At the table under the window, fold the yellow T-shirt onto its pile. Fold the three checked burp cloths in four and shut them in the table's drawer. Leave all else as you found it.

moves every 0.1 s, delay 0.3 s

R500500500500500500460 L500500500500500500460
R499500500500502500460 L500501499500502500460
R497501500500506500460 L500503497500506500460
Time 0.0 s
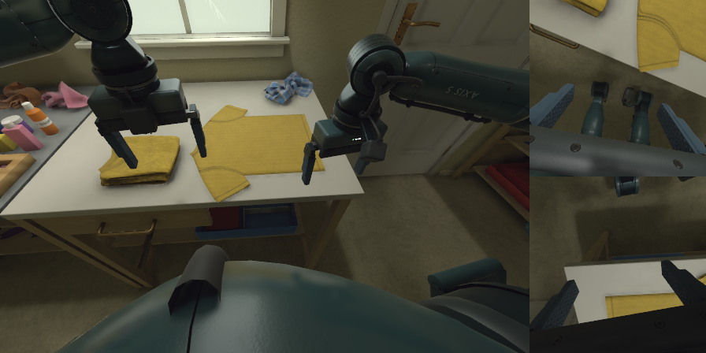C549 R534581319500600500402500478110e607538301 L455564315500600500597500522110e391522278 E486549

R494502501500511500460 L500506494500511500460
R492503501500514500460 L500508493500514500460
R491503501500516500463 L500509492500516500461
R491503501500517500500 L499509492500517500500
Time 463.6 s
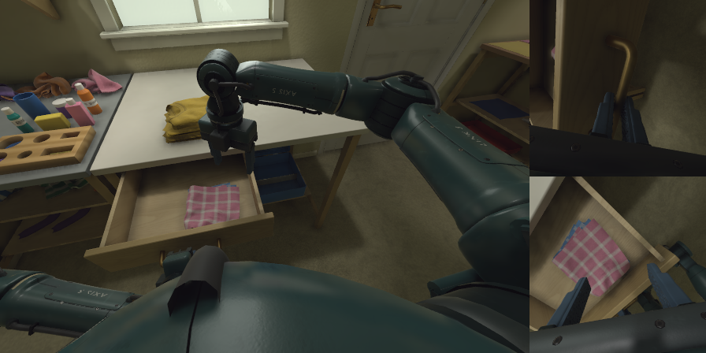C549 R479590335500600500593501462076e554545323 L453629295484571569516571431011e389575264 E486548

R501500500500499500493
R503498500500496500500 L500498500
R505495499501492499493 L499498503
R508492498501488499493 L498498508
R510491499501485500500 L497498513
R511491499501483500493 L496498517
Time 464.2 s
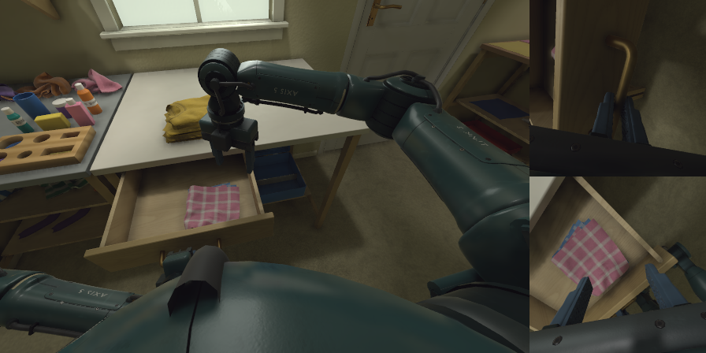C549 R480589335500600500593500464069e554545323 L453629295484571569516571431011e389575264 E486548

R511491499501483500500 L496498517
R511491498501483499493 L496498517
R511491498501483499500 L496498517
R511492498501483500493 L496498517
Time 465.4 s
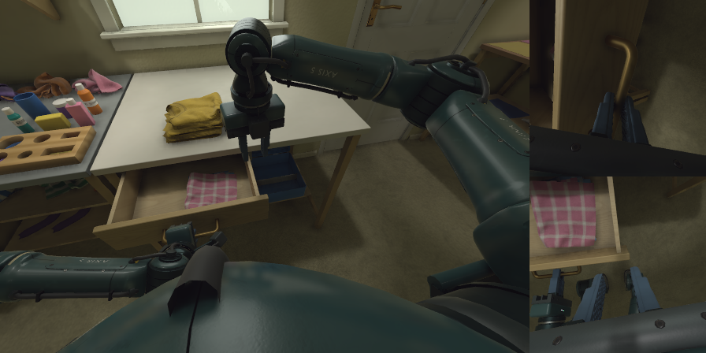C549 R493578333499600506594499535034e567539322 L450629311484572568516570430011e387570266 E486548

R511493498502484498497 L495498519
R511493498503483498500 L495498519
R511493498502483497500 L495498519
R511493498502483497500 L495498519
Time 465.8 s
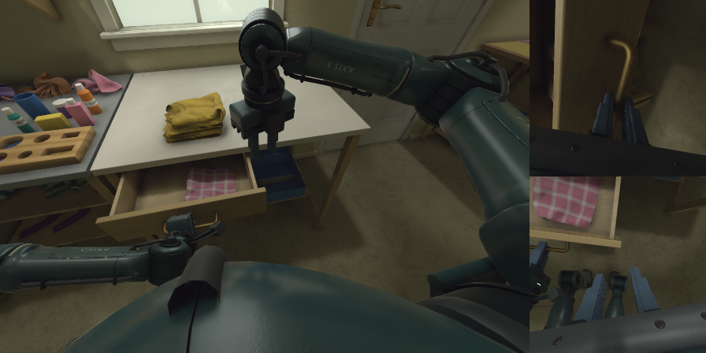C549 R498575332500600508582496557031e572538321 L448629317484572568516570430011e386568266 E486548

R511494498502484498500 L495498519
R511494498502484498500 L495498519
R511494498502483497500 L495498519
R510493498502483497500 L495498519
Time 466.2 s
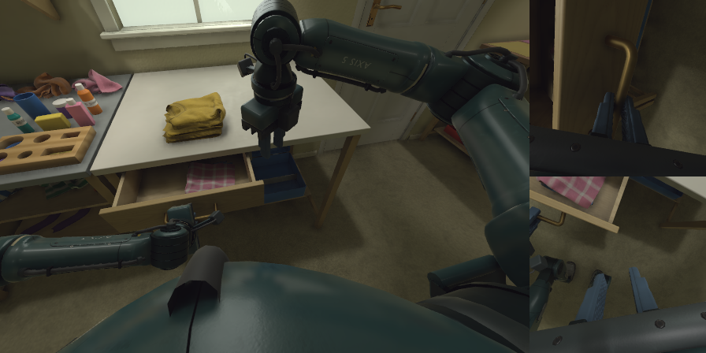C549 R503572331501599512563490577031e577536320 L447629324485572568516570430011e386567268 E486548

R511494498502483498500 L495497520
R511494498502483498500 L495497520
R511494497502484498500 L494497520
R510494497502484498500 L494497520
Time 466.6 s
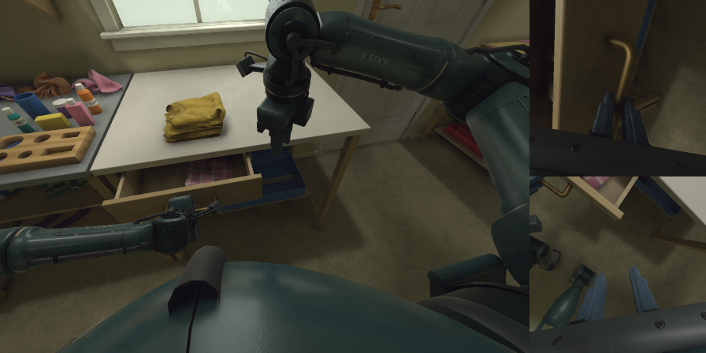C549 R507570330501599515545486588031e580535319 L445629330485572568516570430011e387566269 E486548

R510494497502483498500 L494497521
R510494497502483497500 L494497521
R511494498503483497500 L494497521
R511495498503483498500 L494497521
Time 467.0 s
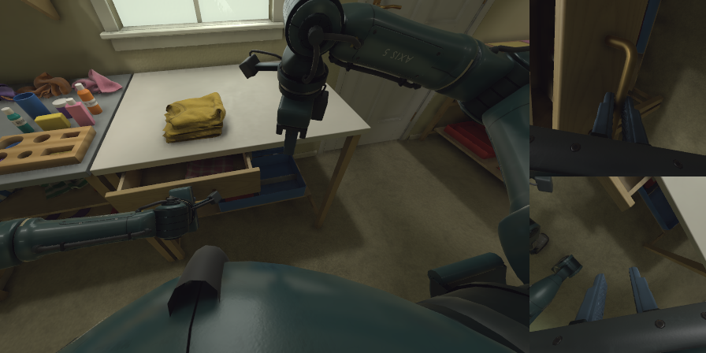C549 R512567329500598518522482596031e585534317 L444629337485572568516570430011e388565270 E486548

R511495497502484498500 L494497521
R510495496502484498500 L494497521
R510495497502484497500 L494497521
R509496498502485497500 L494497519
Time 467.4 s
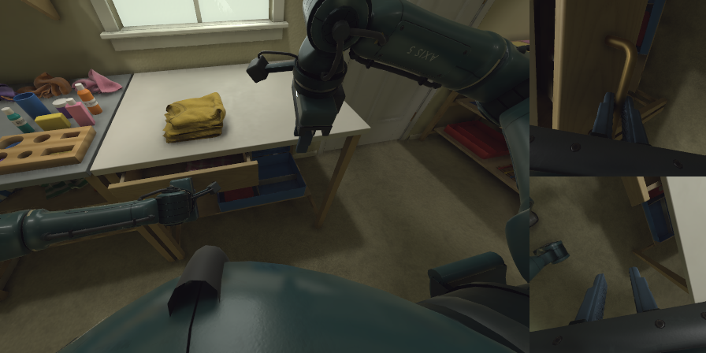C549 R516565328498597522496478597031e590533314 L442629345485572568516570430011e389564272 E486548

R508497498501487498500 L495497517
R506498498501490499500 L496497514
R504498498501493499500 L496497511
R502499499 L497497507
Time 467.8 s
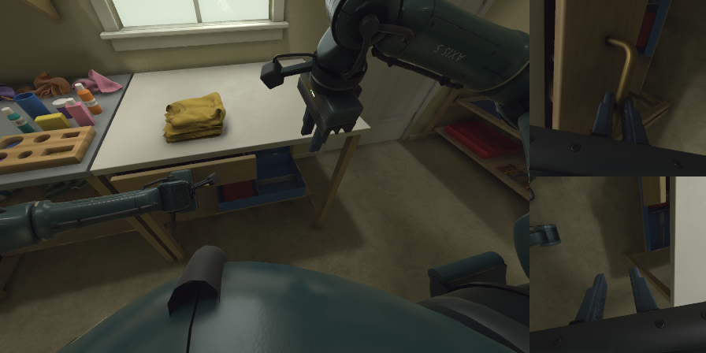C549 R520563326496597525473475593031e594533311 L440629352485572568516570430011e391564274 E486548

R501500500500499500500
hold
R500500500
hold
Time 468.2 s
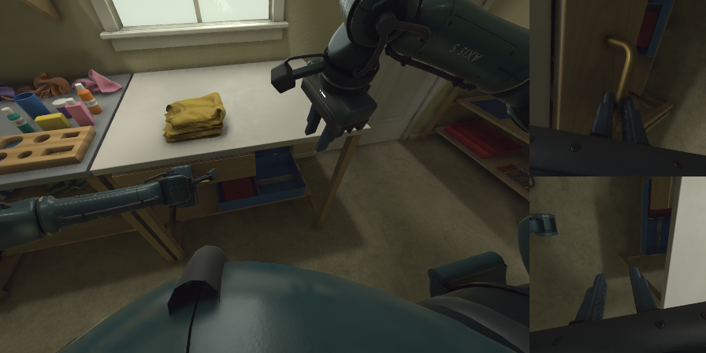C549 R522562325495597525462475589031e597533309 L440629355485572568516570430011e392564275 E486548

L498497504
L498497505
L497497506
L497497507
L497497507502500501500
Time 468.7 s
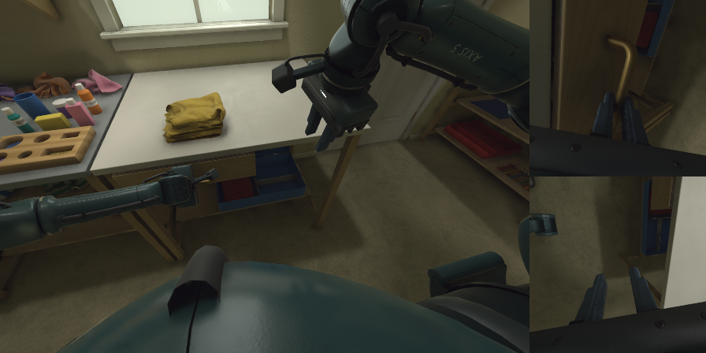C549 R522562325495597525462475589031e597533309 L440629356485572568516570430011e392564275 E486548

L497497507
L497497507
L497497507
L497497507502500501500
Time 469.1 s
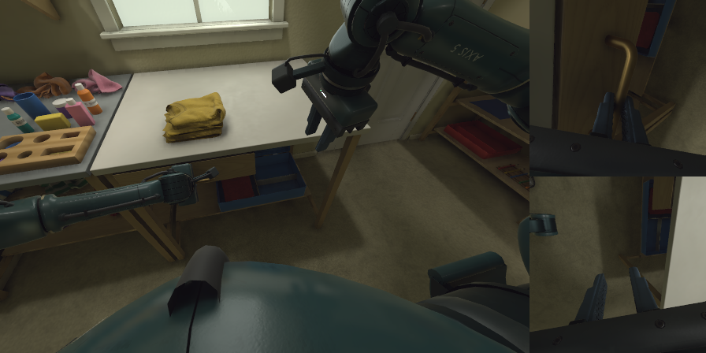C549 R522562325495597525462475589031e597533309 L439629357485571568516570430011e393564275 E486548

L497497507
L497497507
L497497507
L497497507
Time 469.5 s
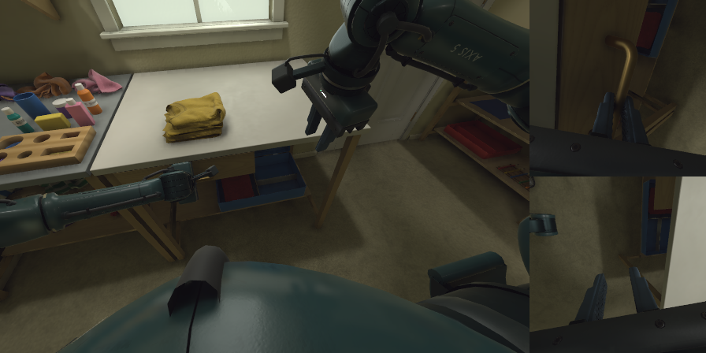C549 R522562325495597525462475589031e597533309 L439629359485571569516570431011e393564276 E486548

L497497507502500501500
L497497508
hold
L500500500500500500500
hold
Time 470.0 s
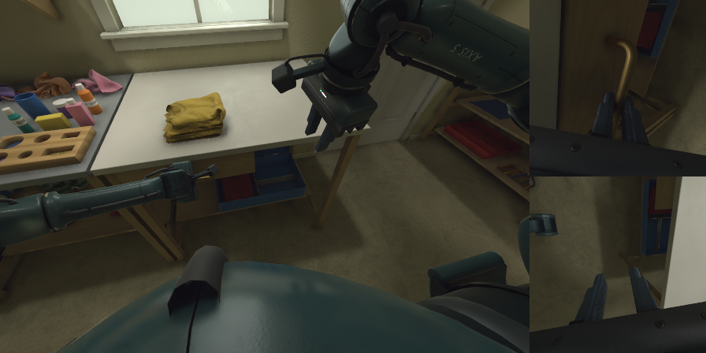C549 R522562326495597525462474589031e597533310 L439629360485571569516570431011e394564277 E486548

hold
hold
hold
hold
L500500501500500500516
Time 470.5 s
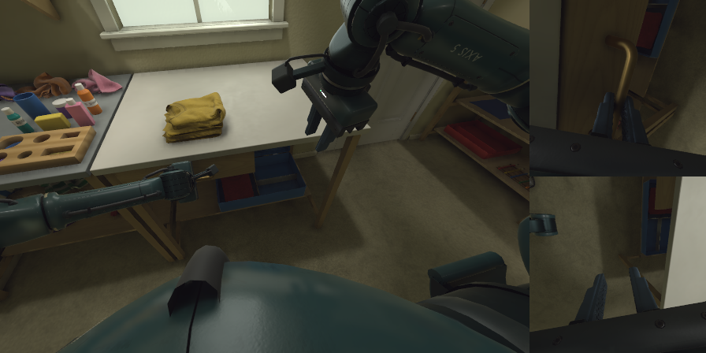C549 R522562325495597525462475589031e597533309 L439629360485571569516570431011e394564276 E486548

hold
hold
hold
hold
hold
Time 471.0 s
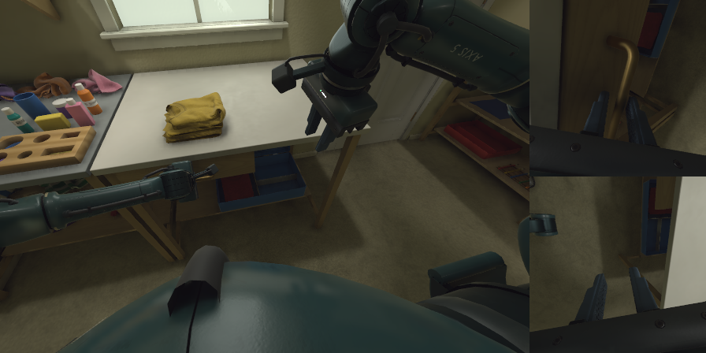C549 R522562325495597525462475589031e597533309 L439629360485571569516570431027e394564276 E486548

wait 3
L502494493
L503486485
L504478478500499499500
L504473474499498498500
L503470471497496496500
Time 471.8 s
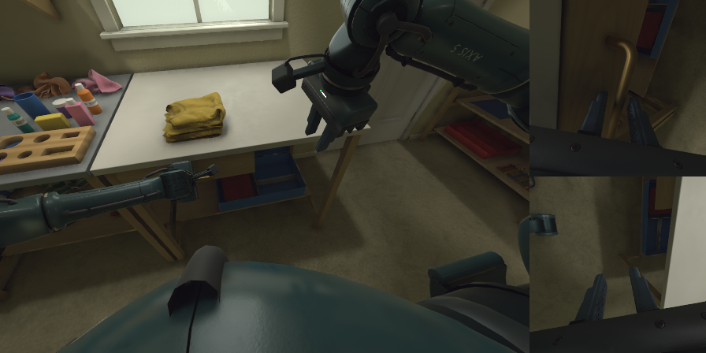C549 R522562325495597525462475589031e597533309 L439628359485571569516570431027e393564276 E486548

L502469470496494494500
L502468471495493493500e488483493
L501468471494492493500
L500468472495492493500
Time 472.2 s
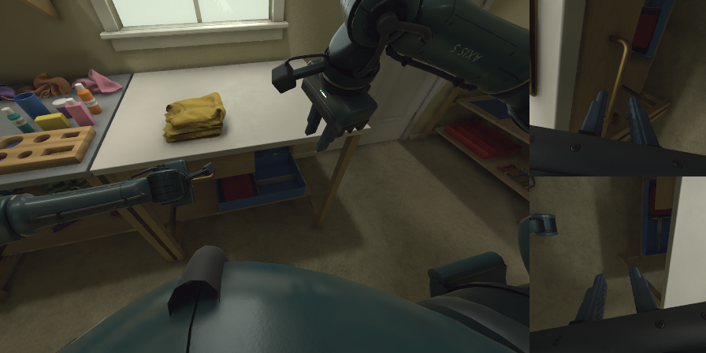C549 R522562325495597525462475589031e597533309 L441618348485573567520569430027e387559272 E486548

L500470472495492492500
L500472473495491492500
L499472474495490492500
L499474475495488492500
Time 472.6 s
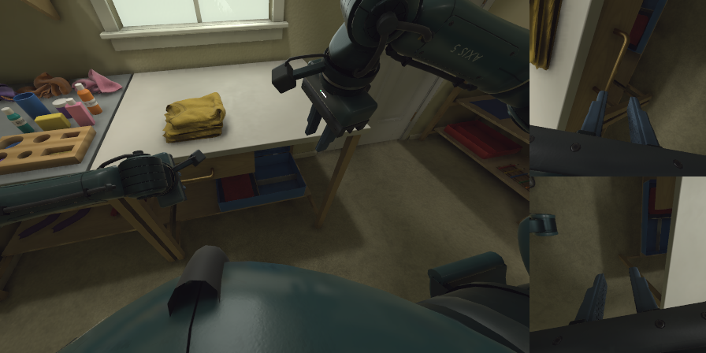C549 R522562325495597525462475589031e597533309 L441604336486579560534561428027e382553269 E486548

L499475476495487492500
L499475476495487493500
L498475477495487493500e496486497
L498476477495487492500
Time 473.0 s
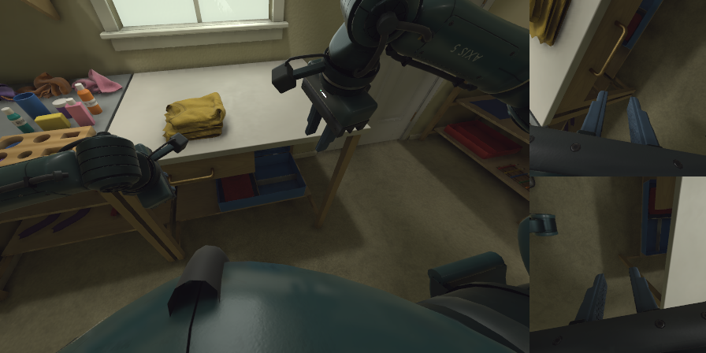C549 R522562325495597525462475589031e597533309 L441592324488584553551551431027e378549265 E486548

L498478478495487492500
L497479478495487492500
L497479479496487492500
L498482481496488493500
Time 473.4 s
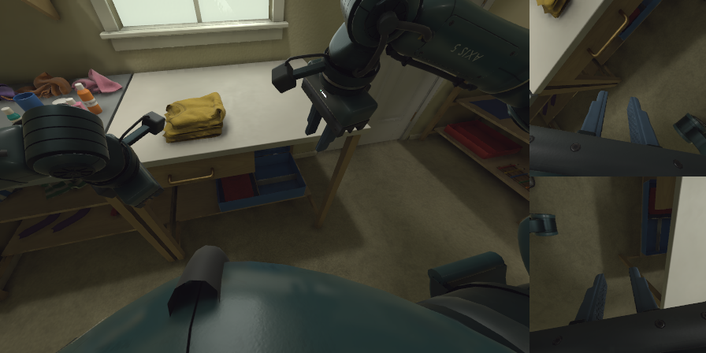C549 R522562325495597525462475589031e597533309 L440582314488589545569540439027e377543264 E486548

L498485485496490494500
L498489489497493496500
L498493492498495497500
L499496496499497498500
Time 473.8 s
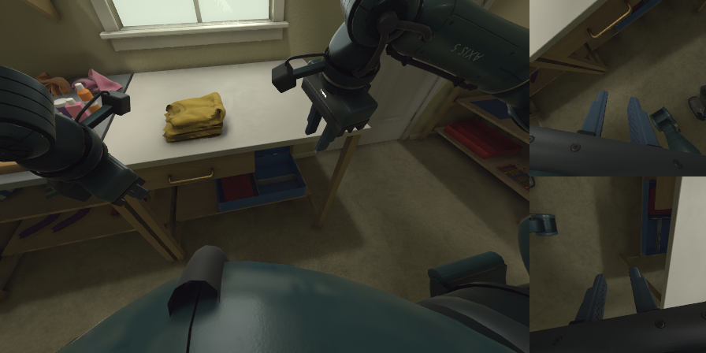C549 R522562325495597525462475589031e597533309 L439572304491593536584526453027e374539260 E486548

hold
hold
hold
hold
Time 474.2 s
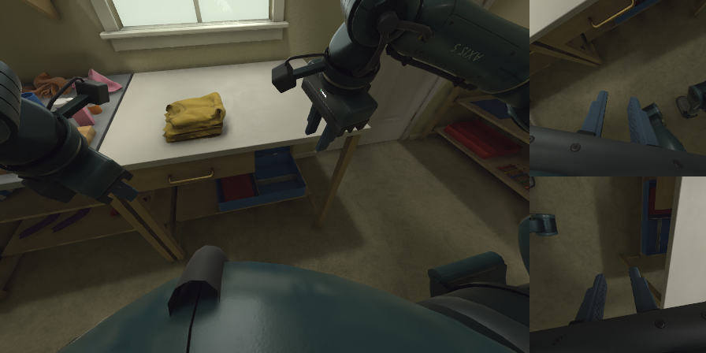C549 R522562325495597525462475589031e597533309 L438569302493594533588522457027e374538259 E486548

B502502502
B504505504
B507508507
B509510509
B511512511
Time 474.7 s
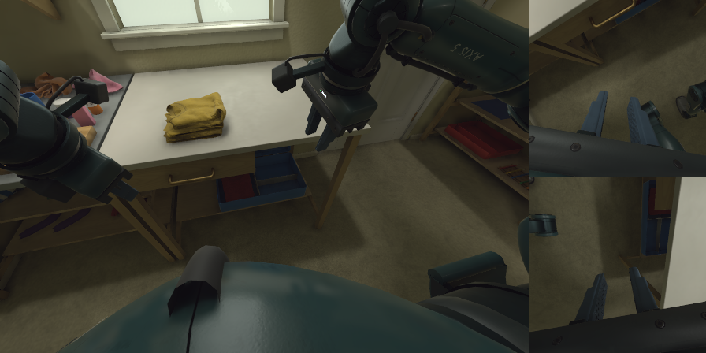C549 R522562325495597525462475589031e597533309 L438569302493594533588522458027e373538259 E486548

B513515512
B515517514
B517520516
B519522519
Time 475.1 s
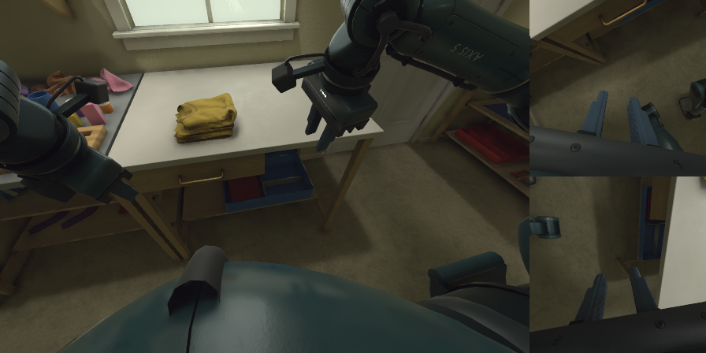C549 R522562325495597525462475589031e598533308 L438569302493594533588522458027e375538259 E486548

B521524521
B523526522
B525528523
B526530525
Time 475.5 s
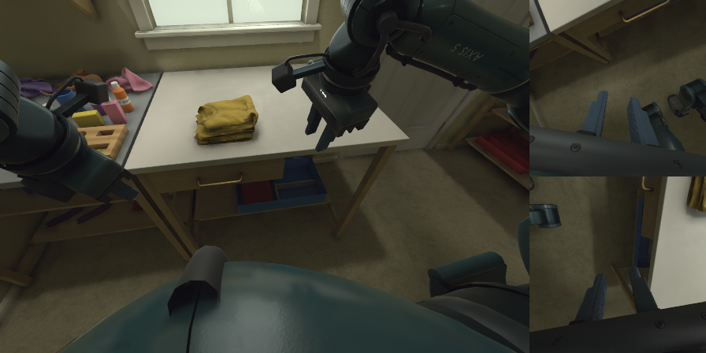C549 R522562325495597525462475589031e599533308 L438569302493594533588522458027e375538259 E486548

B527532527
B529534528
B530535529
B532536531
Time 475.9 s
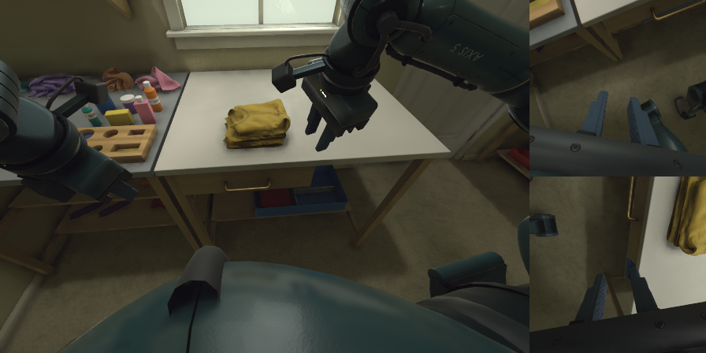C549 R522562325495597525462475589031e600533307 L438569302493594533588522458027e376538259 E486548

B532538532
B533539533
B534540533
B535541534
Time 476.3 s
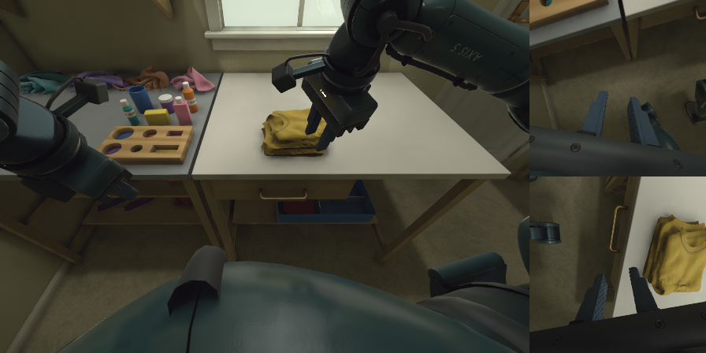C549 R522562325495597525462475589031e600533307 L438569302493594533588522458027e376538259 E486548

B536542535
B536542535
B536542535
B536542535
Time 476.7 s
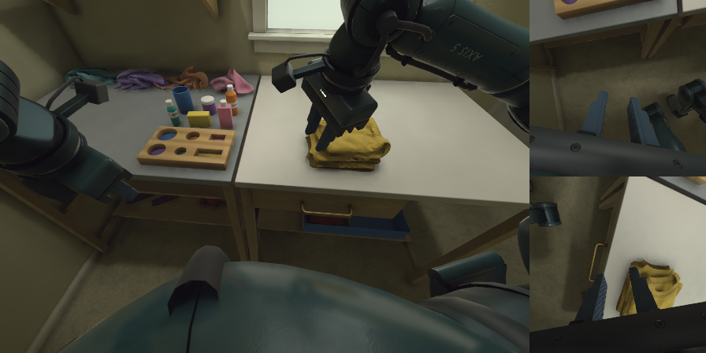C549 R522562325495597525462475589031e597533309 L438569302493594533588522458027e374538259 E486548

B536543536
B536543536
B535542535
B535541535
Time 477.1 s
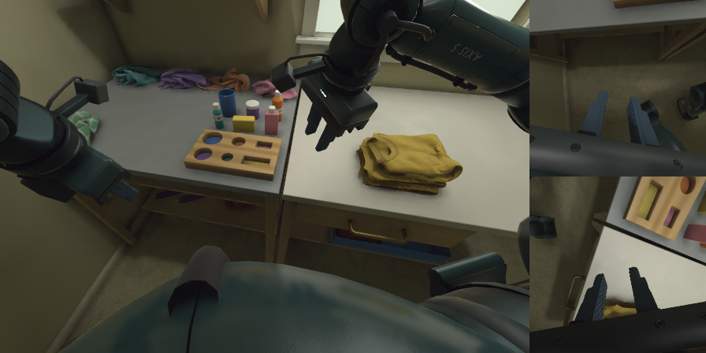C549 R522562325495597525462475589031e601533307 L438569302493594533588522458027e377538259 E486548

B535541534
B534540533
B533539533
B533538532
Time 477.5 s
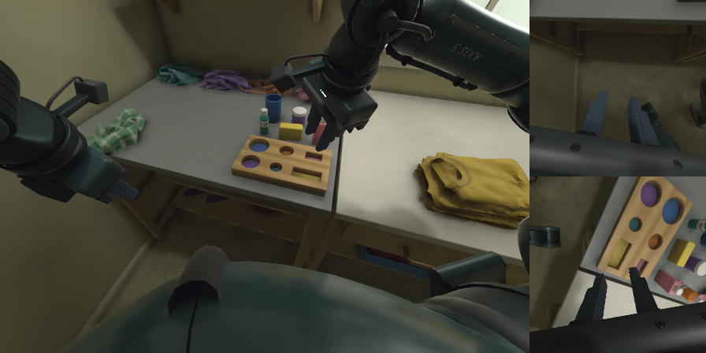C549 R522562325495597525462475589031e601533307 L438569302493594533588522458027e377538259 E486548

B532537531
B530535530
B529534528
B528532527
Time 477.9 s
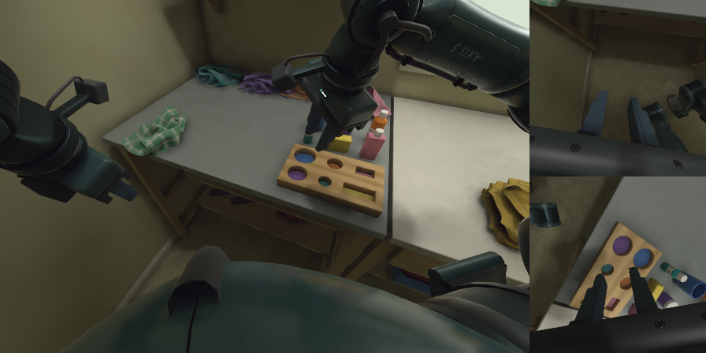C549 R522562325495597525462475589031e600533307 L438569302493594533588522458027e376538259 E486548

B526530526
B524528524
B523527522
B522525520
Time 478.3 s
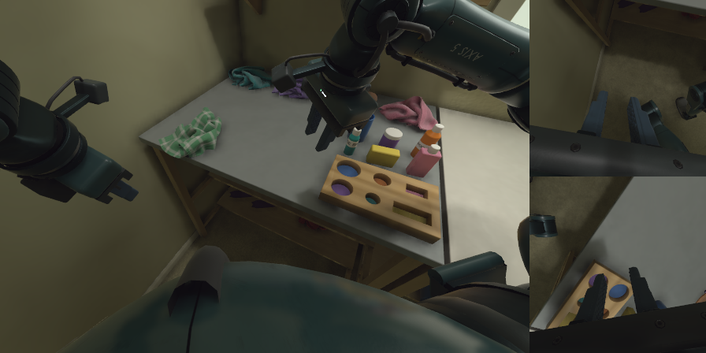C549 R522562325495597525462475589031e600533307 L438569302493594533588522458027e376538259 E486548

B520522519
B517520517
B515517515
B513515513
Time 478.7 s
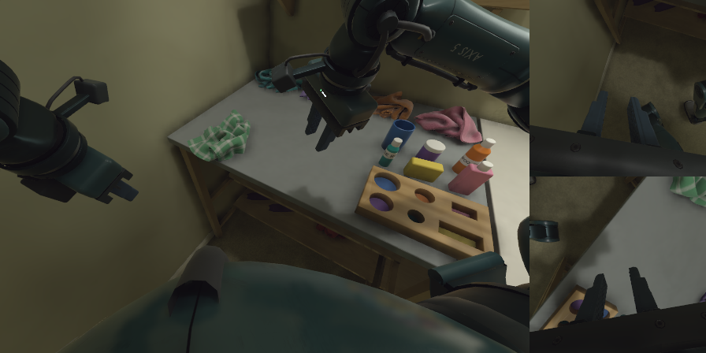C549 R522562325495597525462475589031e599533308 L438569302493594533588522458027e376538259 E486548

L501500500 B512513511
B509510509
B507507506
B505505504
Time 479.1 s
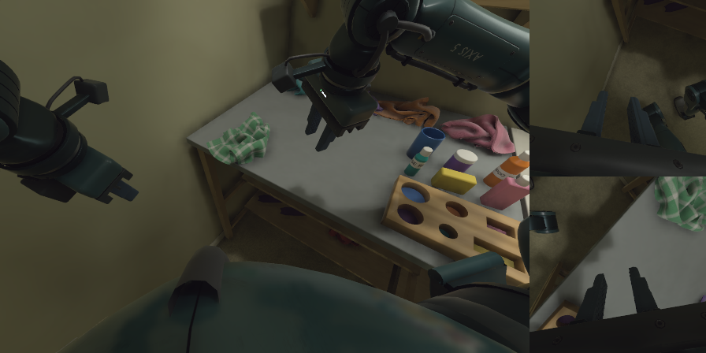C549 R522562325495597525462475589031e597533309 L438569302493594533588522458027e374538259 E486548

hold
hold
hold
R496500504500496499507e496496502
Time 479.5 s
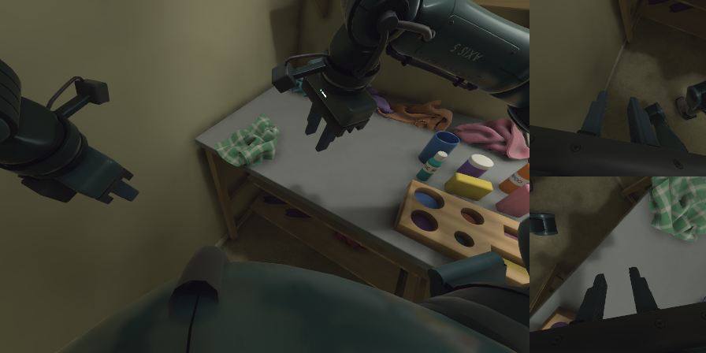C549 R522562325495597525462475589031e597533309 L438569302493594533588522458027e374538259 E486548

R489500509500492498500e494491504
R484501514501488497500e488491507
R481501517501485497500
R479502519501483497500
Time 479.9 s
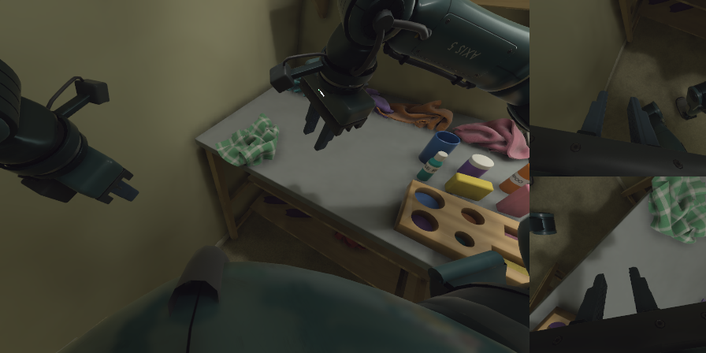C549 R521562327495597525459475588035e596533310 L438569302493594533588522458027e374538259 E486548

R479503519501483496500
R479504519501483496500
R479504519501483497500
R479505519501483497500
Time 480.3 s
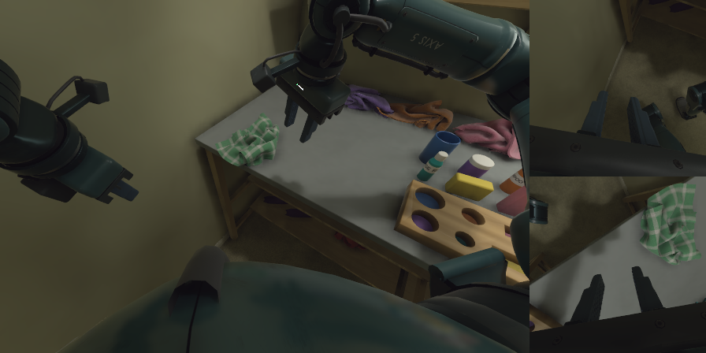C549 R513562334494597525439477576038e590530313 L438569302493594533588522458027e374538259 E486548

R480505518501483496500
R479506518501483496500
R479506519501483497500
R479507519501483497500
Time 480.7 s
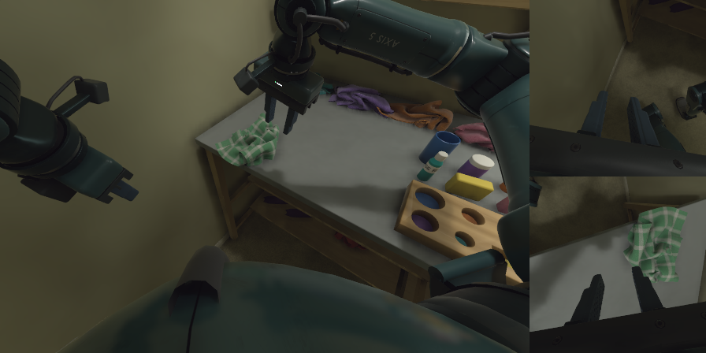C549 R504564342493597524421480558038e581531318 L438569302493594533588522458027e374538259 E486548

R480507518501483496500
R480507518502483496500
R479507518501483497500
R479509518500483497500
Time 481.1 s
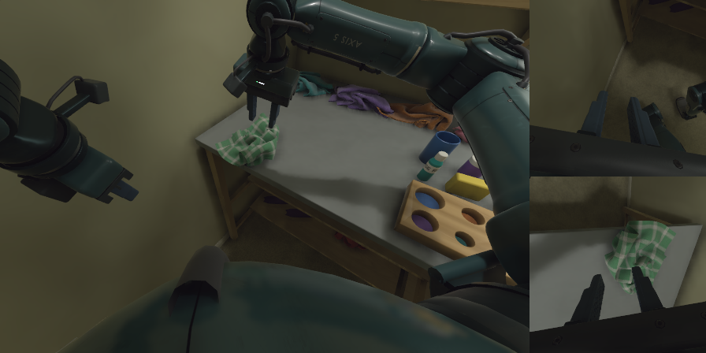C549 R495567350493597523408484537038e573532321 L438569302493594533588522458027e374538259 E486548

R479512518500483497500
R479515518500483497500
R480518518500483496500
R480521518500483497500
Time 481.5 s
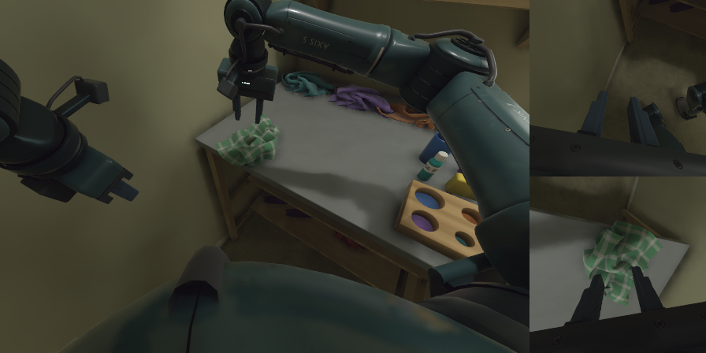C549 R487570357492597522401489513038e563532323 L438569302493594533588522458027e374538259 E486548

R480524518500483497500
R480526518500483497500
R480527517500483497500
R482526516500485497500
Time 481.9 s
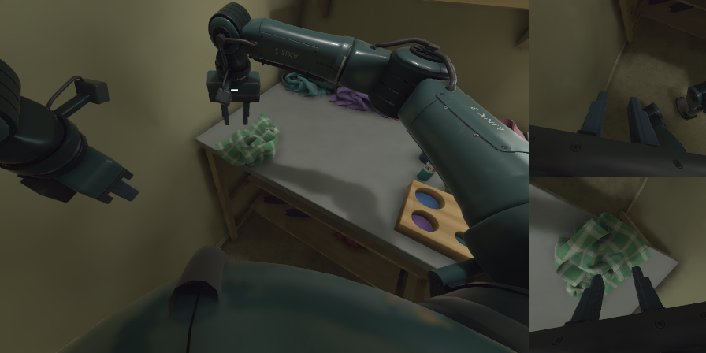C549 R478579365492598519401494488038e552535324 L438569302493594533588522458027e374538259 E486548

R484523514500487497500
R488517511500490498500
R492512507501493499500
R496506504501496500500
